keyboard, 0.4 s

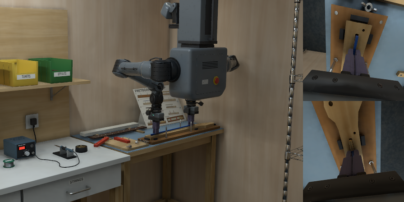R 273 629 2917, 0 100 0, 70 0 -71, 6. L 35 629 2680, 0 100 0, -70 0 71, 6. Base. Camera 1588, 0 16 99, 100 -1 0

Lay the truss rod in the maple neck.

R> d1 f2 x5 L> f1 x5
